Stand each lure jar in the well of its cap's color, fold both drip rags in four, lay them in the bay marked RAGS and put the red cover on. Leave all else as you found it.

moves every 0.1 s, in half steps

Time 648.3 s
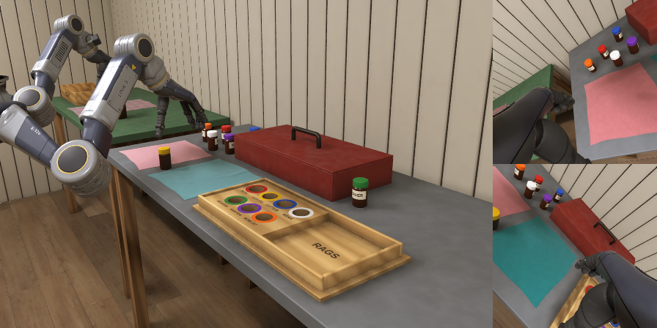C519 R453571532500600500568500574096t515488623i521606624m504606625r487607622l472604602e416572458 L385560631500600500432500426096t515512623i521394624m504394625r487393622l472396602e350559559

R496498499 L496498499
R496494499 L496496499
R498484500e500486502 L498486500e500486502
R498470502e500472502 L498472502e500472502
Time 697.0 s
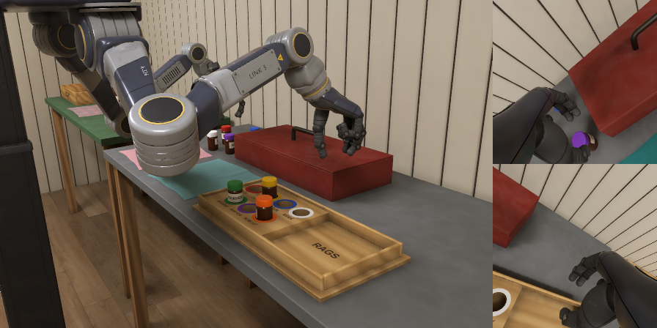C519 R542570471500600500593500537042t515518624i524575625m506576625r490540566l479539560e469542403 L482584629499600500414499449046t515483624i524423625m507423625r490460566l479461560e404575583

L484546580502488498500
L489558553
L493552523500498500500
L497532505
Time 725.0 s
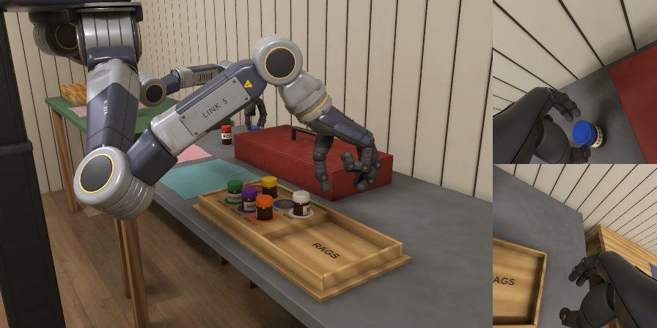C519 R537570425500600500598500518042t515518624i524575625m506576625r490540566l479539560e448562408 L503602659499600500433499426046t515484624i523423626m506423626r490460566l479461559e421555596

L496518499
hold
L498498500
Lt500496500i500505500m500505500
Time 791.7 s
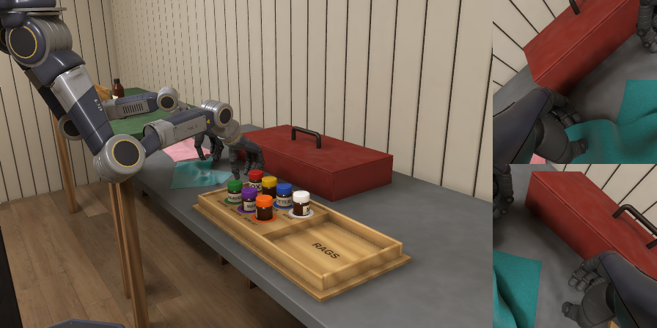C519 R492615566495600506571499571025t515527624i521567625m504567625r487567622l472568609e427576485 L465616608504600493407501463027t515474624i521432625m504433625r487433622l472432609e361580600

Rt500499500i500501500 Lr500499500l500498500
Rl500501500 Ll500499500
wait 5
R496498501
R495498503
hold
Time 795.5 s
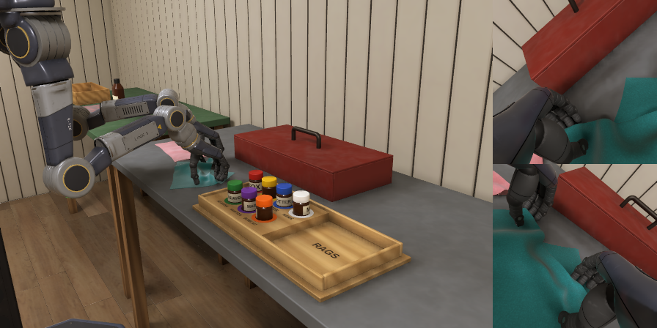C519 R466617565497600507582498557049t515514624i521579626m504578625r487579622l472581609e396587490 L465617608504600493407501463025t515474625i521434625m504434625r487435622l472432609e361580600

R498506500i500495500m500496500r500495500l500496500 Lr500506500l500505500
Rt500505500i500494500m500496500r500495500l500496500 L498510500t500494500i500504500m500505500r500506500l500505500
Ri500494500m500496501r500495500l500496500 Li500504500m500505500r500506500l500505500
Rt500505500i500494500m500496501r500495500l500496500 Lt500499499i500504500m500505500r500506500l500505500
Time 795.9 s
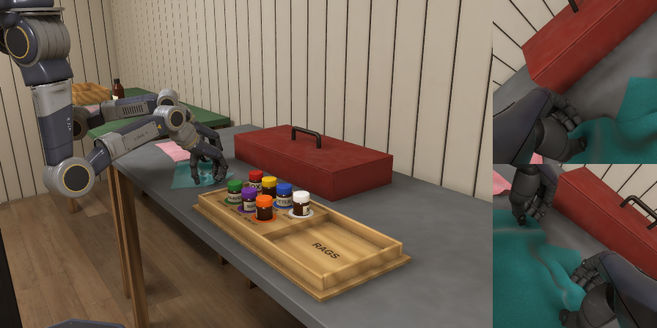C519 R466617565497600507582499557040t515517625i521571626m504574625r487573622l472576609e396587490 L465617608504600493407501463016t515470625i521439625m504440625r487442622l472439609e361580600

Ri500494500m500495500r500495500l500496500 Li500504500m500505500r500506500l501505500
R500504500t500505500i500494500m500495500r500495500l500496500 L498508502t500501500i500504501m500505500r500506500l501505500
Rt500505500i500494500m500495500r500495500l500495500 Li500504500m500505500r500506500l500505500
Rt500506500i500494500m500495500r500494500l500495500 Li500505500m500505500r500506500l500505500
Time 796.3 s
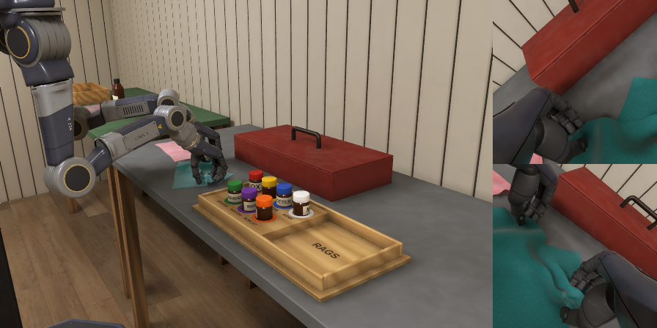C519 R466617565497600507582499557030t515521625i521564626m504568625r487567622l472571609e396587490 L465617608504600493407501463013t515472625i521443626m504445626r487449622l472445609e361580600

R498506500t500506500i500494500m500495500r500494500l500495500 L494508499i500507500m500506500r500505500l500505500
Rt500506500i500494500m500495500r500494500l500495500 Lm500506500l500505500
R498504500t500507500i500494500m500495500r500494500l500494500 Li500507499m500506500l500504500
Rt500507499i500493499m500495500r500494500l500494500 L496510499t500493499m501502499
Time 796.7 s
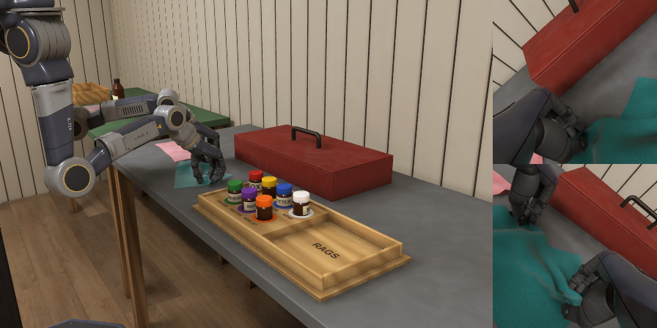C519 R466617565497600507582499557019t515526625i521557626m504562625r487559622l472564609e396587490 L465617608504600493407501463006t515472625i521450625m504451626r487453622l472450609e361580600

Rt500508499i500493499m500495500r500494500l500494500 Lt501486497i499507498m501503498
Rt500507500i500494500m500495500r500494500l500494500 Lt502479494i499508496m501504497
Rt500505500i500496500m500495500r500494500l501494500 Lt502479493i499509496
R498506500t500505500i500494499m500496500r500494500l501494500 Lt502481494m500506498
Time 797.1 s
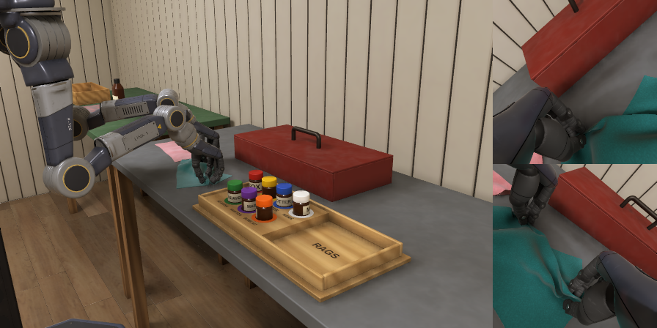C519 R466617565497600507582498557007t515532625i521551626m504556625r487552622l472557610e396587490 L465617608504600493407501463000t515467624i521454624m504452625r487453622l472451609e361580600

Rt500507499m500495500r500494500l500494500 L498510500
Rt500502499m500495500l500494500 Li498507497
R500506500m500495500l500495500 Lt502480494i498508497m501505498
Rm500495500
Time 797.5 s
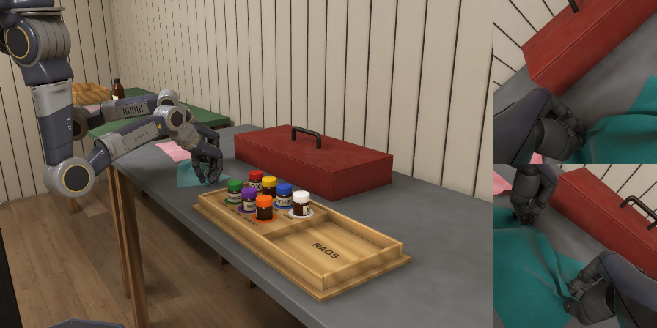C519 R466617565497600507582498557003t515532624i521549625m504551625r487547622l472550610e396587490 L465617608504600493407501463000t514466624i521453625m504453625r487453622l472451609e361580600

Rt500502500m500495500
Rt501508499i499497499m500500499
Rt502515496i499493497m500499498
Rt502521494i499490496m500497498
Rt502520493
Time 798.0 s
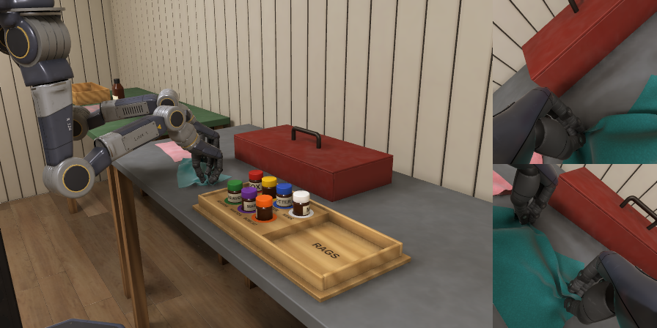C519 R466617565497600507582498557000t514534624i521549625m504550625r487547622l472549610e396587490 L465617608504600493407501463000t515466624i521452625m505453626r487453622l472451609e361580600

hold
Ri498489495m501495498
hold
Rt502519494
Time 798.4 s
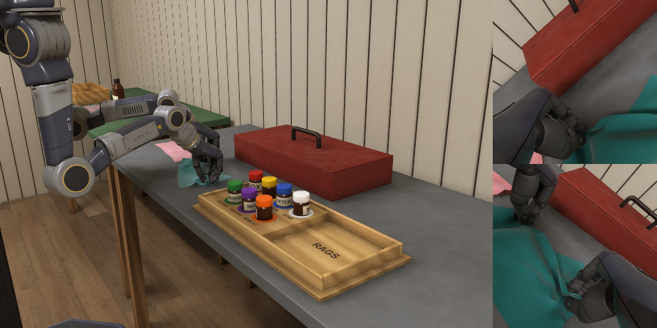C519 R466617565497600507582498557000t514535624i522549625m504549625r487547622l472549610e396587490 L465617608504600493407501463000t515466624i521452625m505453626r487453622l472451609e361580600

hold
L496508499
R498496500 L496500499
R498488500 L496488499
R498478500 L496474499m500506497
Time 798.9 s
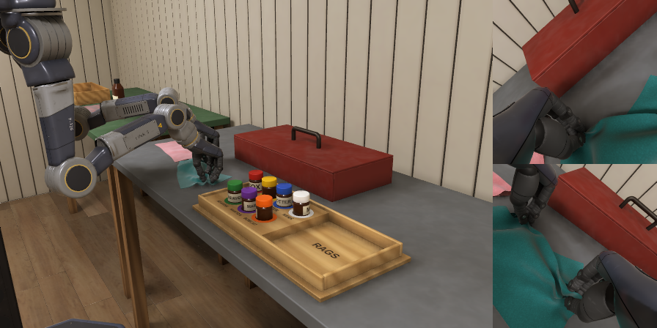C519 R466616565497600507582499557000t514536624i522549625m504550625r487547622l472549610e397587490 L465616608503600493407501463000t515465624i521452625m505452626r487453622l472451609e361580600

R496468499 L494464499
R496468497 L491462494
R497470495 L486464491
R498468491500498500500 L477464485
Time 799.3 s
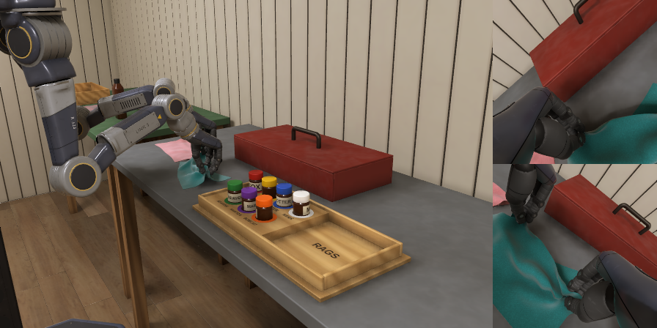C519 R466609565497600507582499557000t514536624i522549625m504550625r487547622l472549610e400586489 L462608606504600493407501462000t515465624i521452625m505453626r487453622l472451609e361580600

R497466487500494500500 L464462476
R497458477500490500500 L455458470
R496450469500490502500 L451454470
R496448469500490502500 L449454467
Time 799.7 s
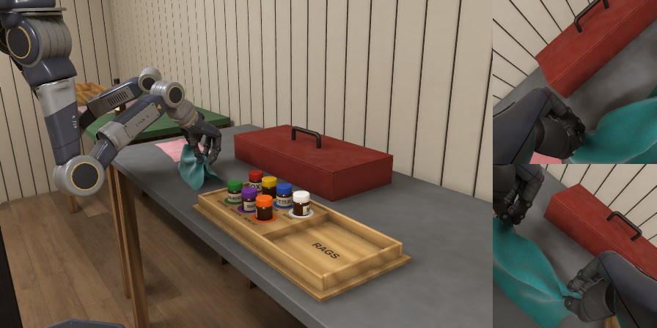C519 R465599559496600507578499562000t514536624i522549625m504550625r487547622l472549610e402585487 L453598600504600493407501462000t515465624i521452625m505453626r487453622l472451609e357582598

R496448469500488500500e529490479 L449456467
R497448467500488500500e531488476 L451454468
R496450469500490502500 L453456470
R497460477500492502500 L460464476
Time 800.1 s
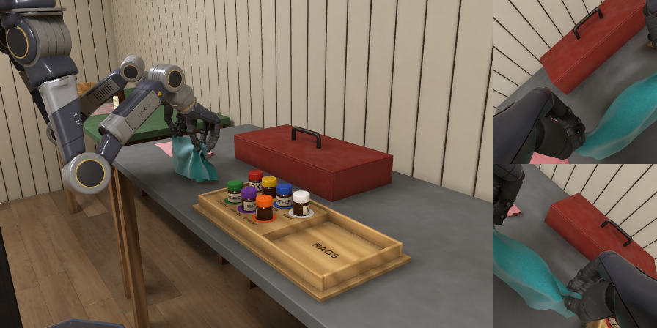C519 R465588552495600507573499568000t514536624i522549625m504550625r487547622l472549610e408583483 L442588593504600493407502462000t514464624i521452625m505453626r487453622l472451609e353584596

R497472485500494500500 L471474482
R498486491 L484486491
hold
hold
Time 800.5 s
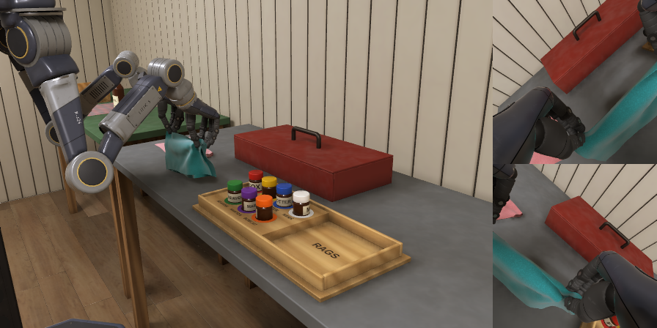C519 R465586551495600506572499570000t515536624i522549625m504550625r487547622l472549610e411582482 L440586591504600493407501462000t514464624i521452625m505453626r487453622l472451609e353584596

hold
hold
hold
hold
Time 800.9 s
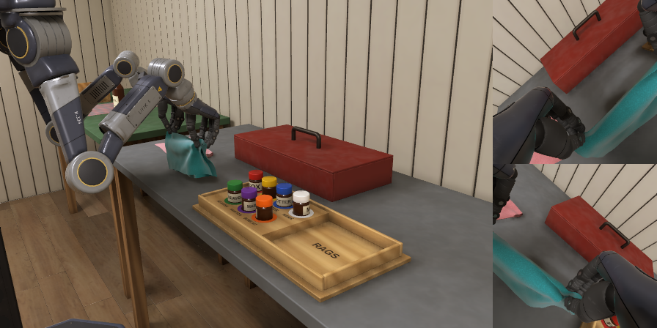C519 R465586551495600506572499570000t515536624i522549625m504550625r487547622l472549610e411582482 L440586591504600493407501463000t515464624i521452625m505453626r487453622l472451609e353584596

hold
hold
hold
hold
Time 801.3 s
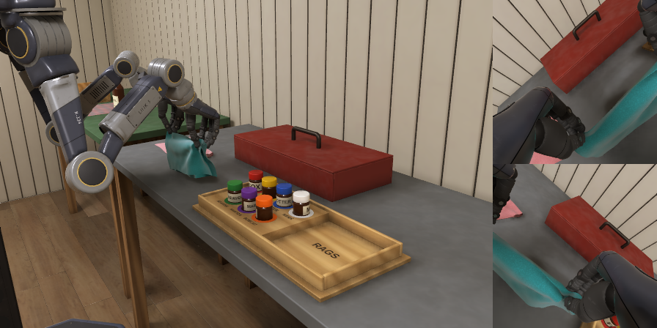C519 R465586551495600506572499570000t515536624i522549625m504550625r487547622l472549610e411582482 L440586592504600493407501463000t515464624i521452625m505453626r487453622l472451609e353584596

hold
hold
hold
hold
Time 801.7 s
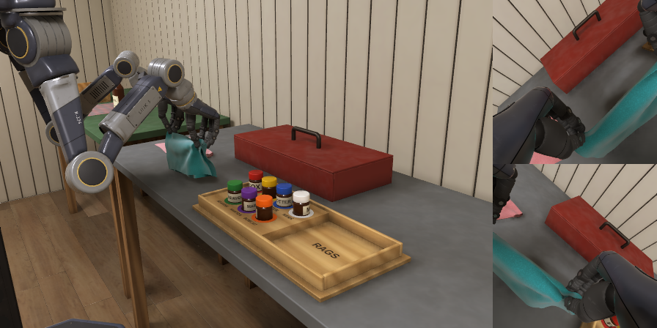C519 R465586551495600506572499570000t515536624i522549625m504550625r487547622l472549610e411582482 L440586592504600493407501463000t515464624i521452625m505453626r487453622l472451609e353584596

hold
hold
hold
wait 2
R504512503 L505512505
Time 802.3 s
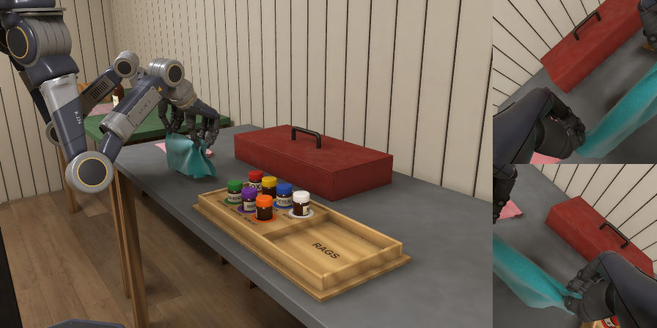C519 R465586551495600506572499570000t515536624i522549625m504550625r487547622l472549610e411582482 L440586592504600493407501463000t515464624i521452625m505453626r487453622l472451609e353584596

R513528509 L516526513
R523544515 L528542522
R534554521 L539550528
R542556527 L547552532
